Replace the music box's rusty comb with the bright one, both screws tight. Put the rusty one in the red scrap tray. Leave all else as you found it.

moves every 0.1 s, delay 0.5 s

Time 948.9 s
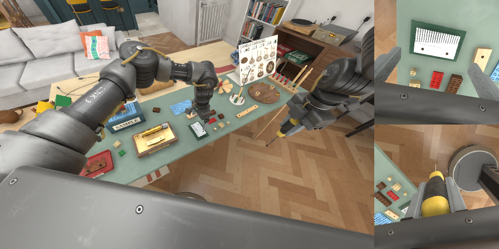C554 R593597313500600500513500401029e636505275 L520643357499600500452500588110e468550338 E510554

L503516502
L505527503
L506534504501501500500
L505533504
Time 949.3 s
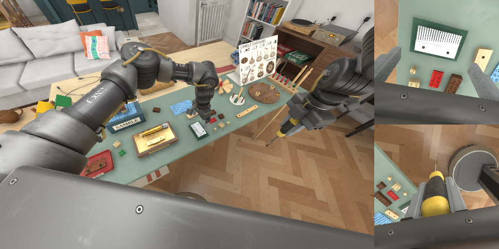C554 R593596313500600500513500401029e637505275 L520642357500600500451500587110e468550338 E510554

L504527502
L501519501
L501515500
L500513500
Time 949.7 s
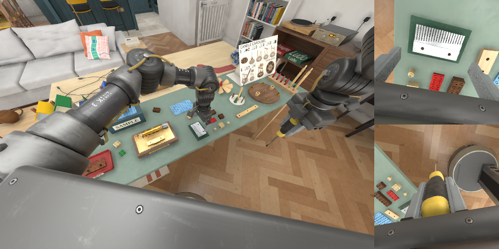C554 R593596313500600500513500401029e636505275 L522651359500600500452500588110e471557336 E510554

L500512500
L499509500
L500505500
hold
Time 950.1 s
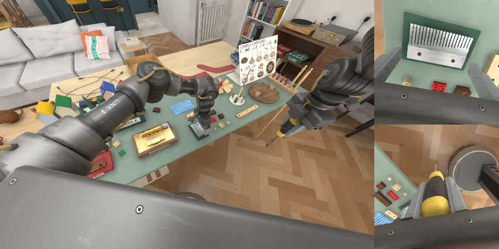C554 R593596313500600500513500401029e636505275 L523660359500600500452500588110e474563335 E510554

hold
L500499500500500500460
L500499500500500500460
L500500500500500500460
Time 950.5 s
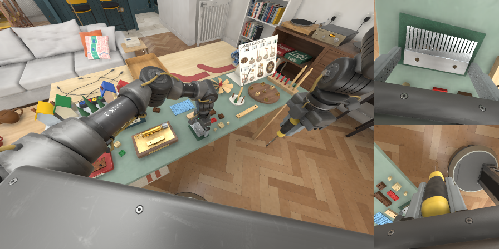C554 R593596313500600500513500401029e636505275 L523664359500600500452500588110e475566334 E510554

L500500500500500500460
L500500500500500500490
L500500500500500500490
L500498500500500500490
L500495500
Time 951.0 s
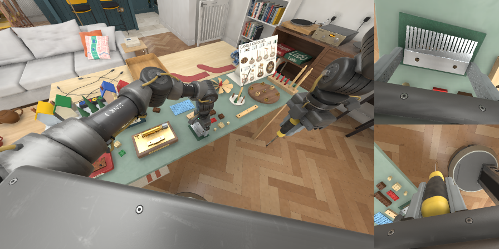C554 R593596313500600500513500401029e636505275 L523664359500600500452500588100e475566334 E510554

L500490500
L499484500
L499481499e494483503
L499480499
L500484499
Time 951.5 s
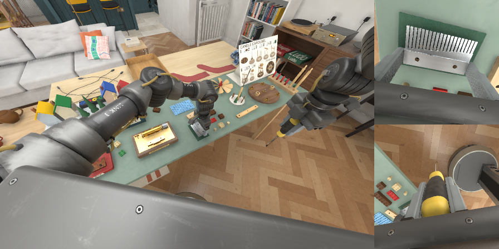C554 R593596313500600500513500401029e636505275 L523663359500600500452500588100e475565334 E510554

hold
hold
hold
L499488500
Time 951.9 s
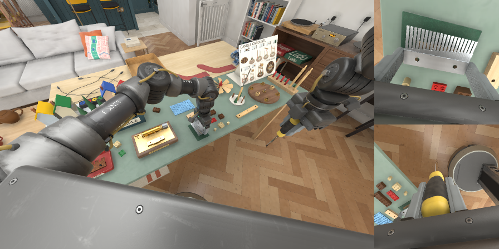C554 R593596313500600500513500401029e636505275 L523658359500600500452500588100e474560335 E510554

L497476500500502500500
L489466499500507500500
L478467496500513500500
L464476494500522500500
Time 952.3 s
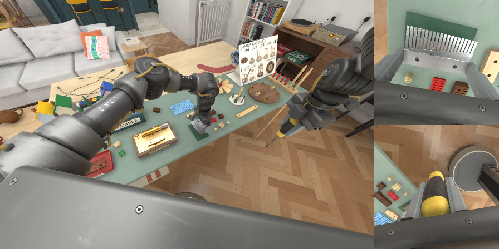C554 R593597313500600500513500401029e636505275 L523655359500600500452500588100e473559335 E510554

L452487493499529500500e450477512
L444496492499534500500
L441499492499536500500
L440500491500538500500
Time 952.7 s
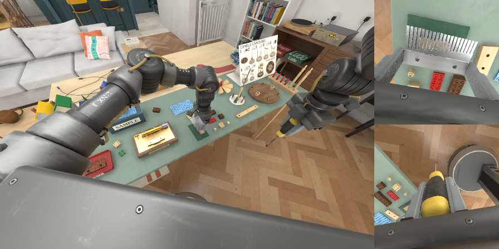C554 R593597313500600500513500401029e636505275 L519645359500600501460499592100e467551338 E510554

L440500491500537500500
L440500490500537500500
L441500491500537501500e450488494
L441500491500537501500e453488491
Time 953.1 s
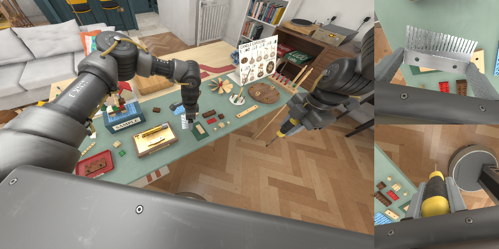C554 R593597313500600500513500401029e637505275 L500642355500600500502500600100e447544341 E510554

L444500492499536500500e451488488
L449501492499532500500e452500487
L457500494500527500500e458504487
L468499495500520501500e470505490
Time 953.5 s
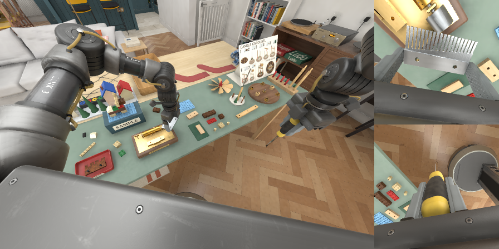C554 R593597313500600500513500401029e637506275 L474642351500600501555499584100e426541340 E510554

L479499496500513500500e479505492
L490499498500507500500
hold
hold
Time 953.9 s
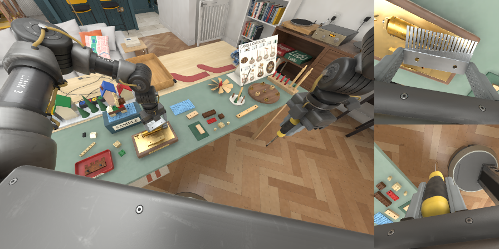C554 R593596313500600500513500401029e637505275 L456642349501600500582500558100e407539335 E510554

hold
L505501491
L510503481
L514504473
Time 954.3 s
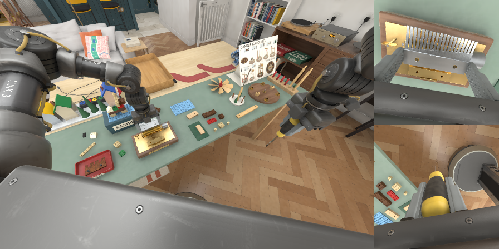C554 R593597313500600500513500401029e637505275 L451643348501600500588500547100e401540333 E510554

L515505472
L514506474
L511509478
L506512486
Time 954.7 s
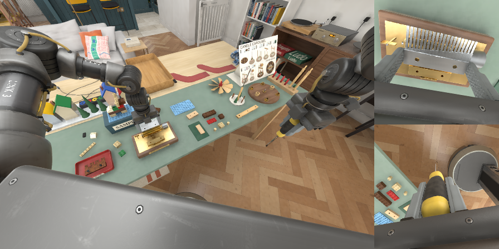C554 R593597313500600500513500401029e637505275 L453643344501600500588500547100e402541333 E510554

L502516493
L500514498
L500511500
L500508500
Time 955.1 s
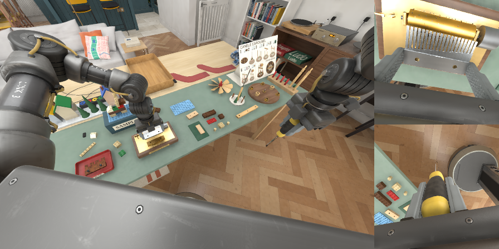C554 R593597313500600500513500401029e636505275 L458646335500600500588500547100e406543335 E510554

L500507500
L500505499
L501502499
hold
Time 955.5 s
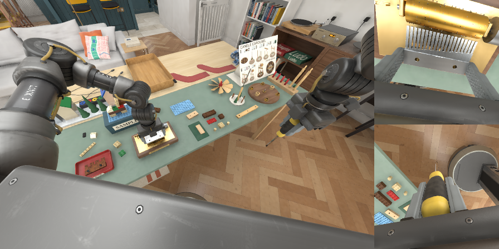C554 R593597313500600500513500401029e637505275 L459651333500600500588500547100e408548336 E510554

hold
hold
L500500500500500500511
hold
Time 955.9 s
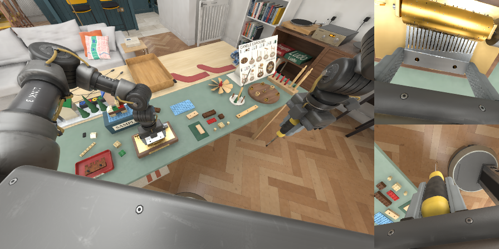C554 R593597313500600500513500401029e637505275 L459654333501600500588500547100e408550336 E510554

hold
hold
L499495500
L499486500
L500475500e500477499
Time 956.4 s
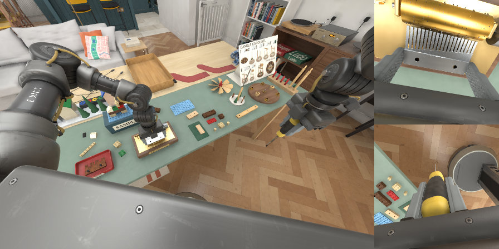C554 R593597313500600500513500401029e637505275 L459654333501600500588500547108e408550336 E510554

L500466499e500470498
L500465499e497472496
L500471499
L500483500
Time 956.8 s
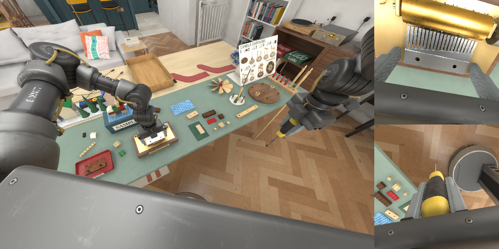C554 R593597313500600500513500401029e636505275 L458652333501600500588500547110e407549336 E510554

L500491501
hold
hold
R500500500
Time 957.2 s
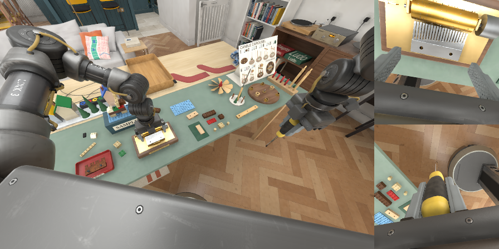C554 R593596313500600500513500401029e636505275 L458638333501600500588499547110e406538335 E510554

hold
B500500508
B499500521
B498500539
R497499501 B498500553
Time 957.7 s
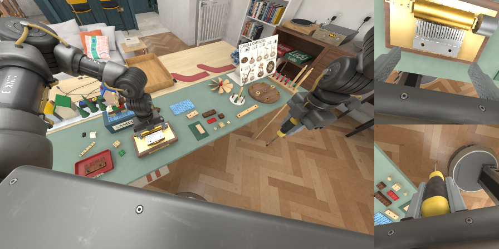C554 R593596313500600500513500401029e636505275 L459637333501600500588500547110e406536334 E510554

L497500499 B498500564
B497500572
B496500576
L499500499 B496500576
R500499499 B497500573
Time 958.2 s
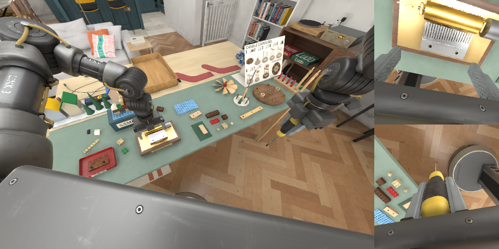C554 R593596314500600500513500401029e634505278 L458637333500600500588500547110e403536332 E510554

B498500567
B498500555
B498500542
R502500499 L502499500 B498500528
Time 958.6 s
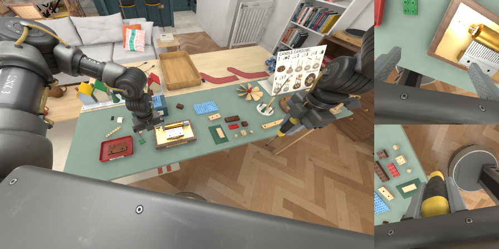C554 R593596314500600500513500401029e636505275 L458637333501600500588500547110e406536334 E510554

R502500497 B499500512
L503499500
R502500499
hold
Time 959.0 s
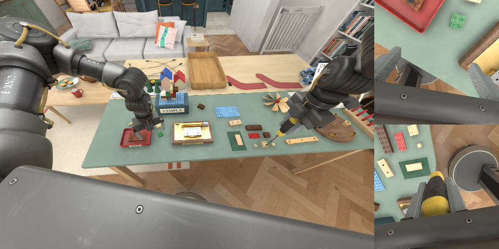C554 R593596314500600500513500401029e636505277 L458637333501600500588500547110e404536332 E510554

hold
hold
hold
hold
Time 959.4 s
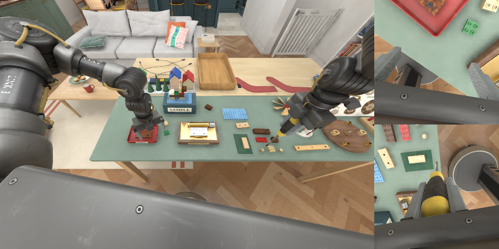C554 R593596314500600500513500401029e636505275 L459637333501600500588500547110e406536335 E510554

hold
L496502503500489500500
L490505507500477500460
L483508512500462500460
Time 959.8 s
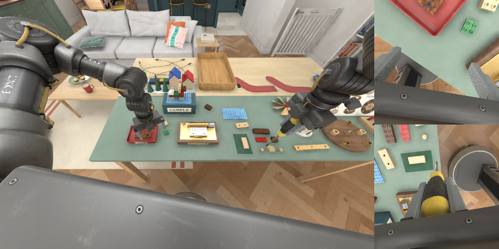C554 R593596313500600500513500401029e637505275 L459637333501600500588500547110e406536334 E510554

L479510515500452500460
L476511517500445500460e481509492
L476512517500445501460
L478510516500449501460
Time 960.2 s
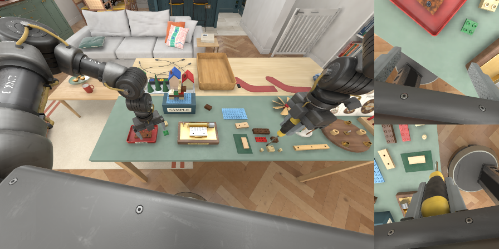C554 R593596314500600500513500401029e636505275 L458637334500600500584500554110e404537334 E510554

L482509512500457500462
L487506509500467500500
L491504506500478500500
L495502504500489500500
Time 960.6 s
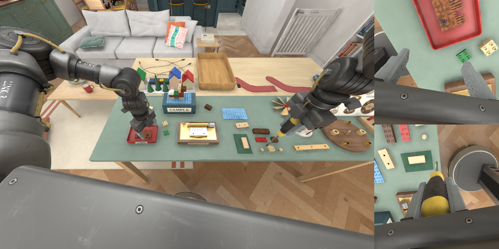C554 R593596313500600500513500401029e637505275 L449642340500600500526500597064e397541331 E510554

hold
hold
hold
L501512500
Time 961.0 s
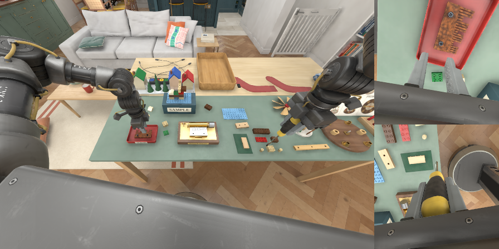C554 R593596314500600500513500401029e637505275 L443644344500600500479501598026e393544329 E510554

L501524501e506513504
L500532501500500501500e509519506
L501531501e509518505
L501524501
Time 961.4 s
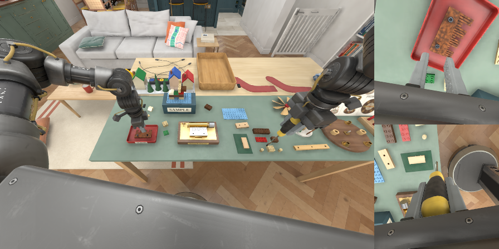C554 R593596314500600500513500401029e636505275 L442645345500600500476501597026e392545328 E510554

L500519500
L500513500
L500512499
L500508499
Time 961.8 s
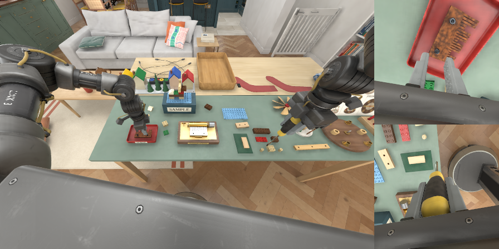C554 R593595313500600500513500401029e636505274 L443654345500600500476500597026e395551330 E510554

L500503500
hold
L500499500501500500474
hold
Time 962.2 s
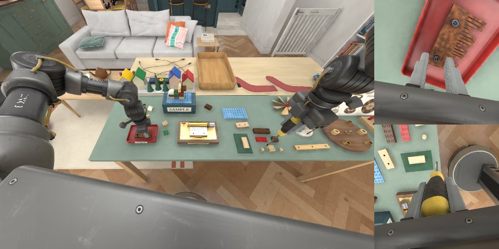C554 R593595314500600500513500401029e636505275 L443661345500600500476500597026e396555331 E510554

hold
hold
hold
hold
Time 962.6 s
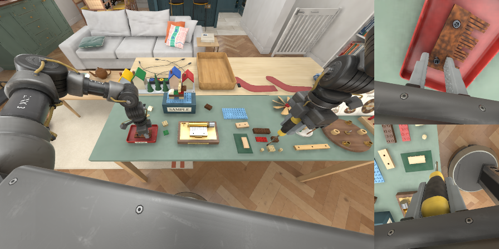C554 R593595314500600500513500401029e636505274 L443661345500600500476500597026e396555331 E510554

L500499500
L500495500
L500489500
L500482500
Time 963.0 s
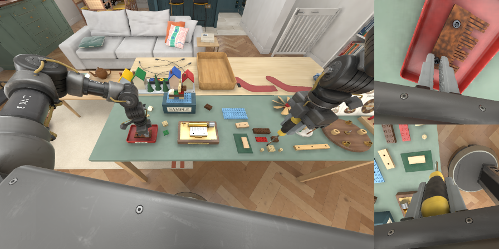C554 R593595313500600500513500401029e636505274 L443661345500600500476499597010e396555331 E510554

L500477499
L500477499
L500480500
L500489500
hold
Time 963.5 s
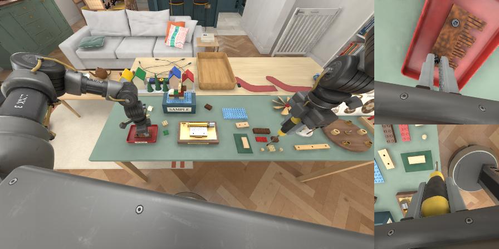C554 R593595313500600500513500401029e636505274 L443658345500600501476499597010e395553330 E510554

hold
hold
L501488500500499500500
L503476500e499483499
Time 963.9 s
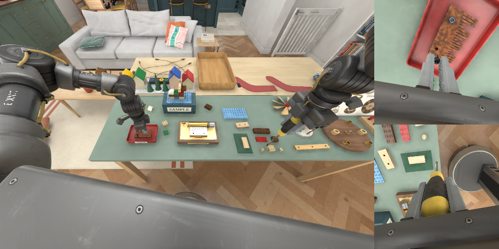C554 R593595314500600500513500401029e636505275 L443650345500600501476499597010e394548330 E510554

L512466500500497500500e506475502
L523466498499495500500e518476507
L541475498499491500500e532484514
L555485498500488500500e546492519
L565495497500486500500e557499521
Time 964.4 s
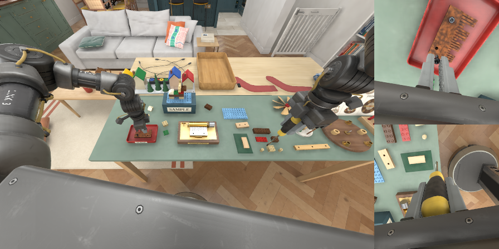C554 R593595313500600500513500401029e636505274 L443648345500600501475499597010e394545329 E510554

L569498497500485500500e564502519
L570499496500484500500e564504516
L570499496500484499500e565505511
L570499496500484499500
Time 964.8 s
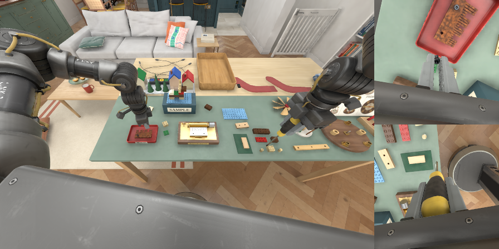C554 R593596314500600500513500401029e637505275 L454637345500600500467500595010e404540334 E510554

L568501496500485499500
L569499497500485500500
L567499497500485500500
L560500497500487500500e557505491
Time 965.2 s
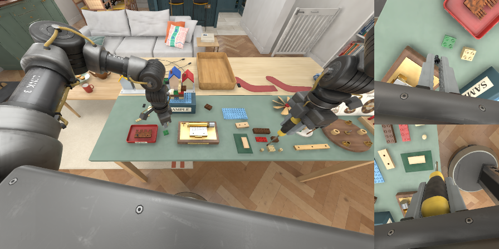C554 R593596314500600500513500401029e636505275 L480636344499600500449500586010e429541341 E510554

L550503497501489499500e546505490
L533508498501492499500
L520514499
L508516501500498500500
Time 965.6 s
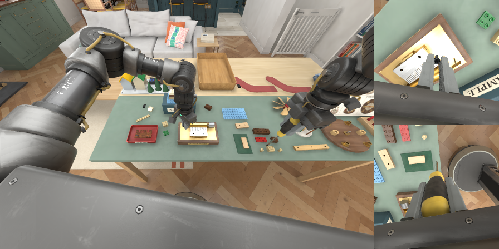C554 R593596313500600500513500401029e636505275 L507636343500600499432500574010e454544340 E510554

L503517500
L500511500
hold
hold
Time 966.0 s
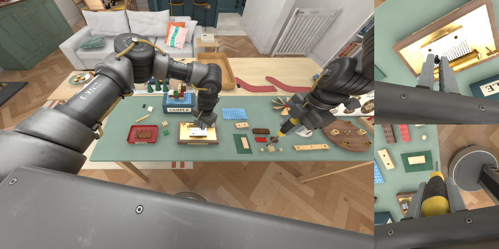C554 R593596313500600500513500401029e636505275 L524638342500600500423500564010e468547338 E510554

hold
hold
hold
L500502500
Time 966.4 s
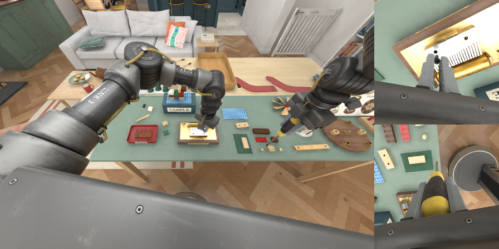C554 R593596313500600500513500401029e636505275 L526644342500600500422500563010e470550337 E510554

L501505500500500499500
L502506499499500499500
L501506500
L500506500
L500506500
L500504499
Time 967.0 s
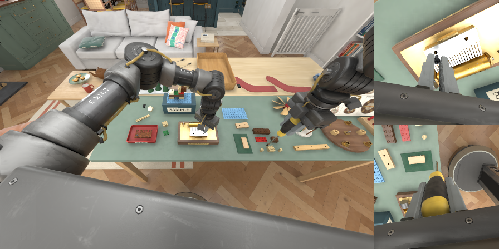C554 R593596314500600500513500401029e636505275 L526644342500600500422500563010e470551337 E510554

L500503499
L500502500
L500502500
L500502500
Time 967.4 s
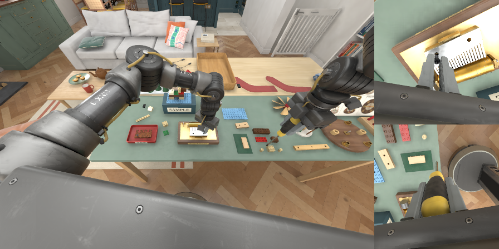C554 R593596313500600500513500401029e636505275 L526646342501600499422501563010e471553337 E510554

L499503500
L499505500
L499505500
L500504500
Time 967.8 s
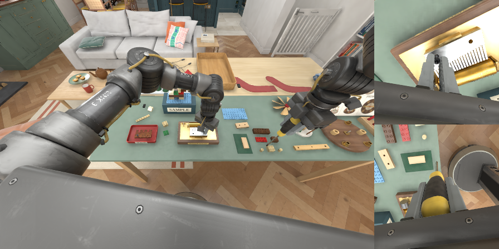C554 R593596314500600500513500401029e636505275 L526648342501600499422501563010e471553337 E510554

L500502500
L500502499
L500502499
L500502499
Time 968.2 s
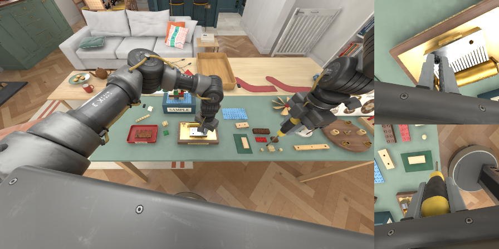C554 R593596314500600500513500401029e636505275 L526649342501600499422501563010e471555337 E510554

L500502500
L500500500
hold
R500500500
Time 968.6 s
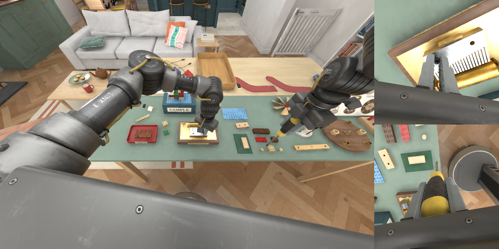C554 R593596314500600500513500401029e636505275 L526650342501600499422501563010e471555337 E510554

hold
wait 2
L501500499500524500500
L501500499500549500500
L501501499500565499500e508483498
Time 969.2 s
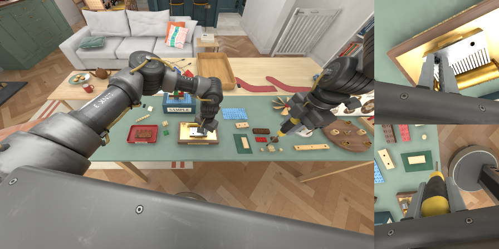C554 R593596314500600500513500401029e636505275 L526651342501600499422501563010e471555337 E510554

L501501499500566499500
L501501499500567500500
L500501499500566500500
L500501499500567500500
L500501499500566500500e505494498
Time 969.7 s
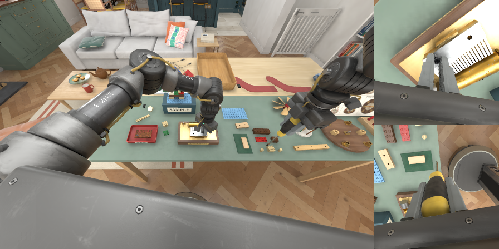C554 R593596313500600500513500401029e637505275 L526651342500600499463501593010e473552336 E510554

L500501500500568500500e501500500
L500501500500567500500e500501500
L500501500500567500500e500501500
L500501500500567500500e499501501
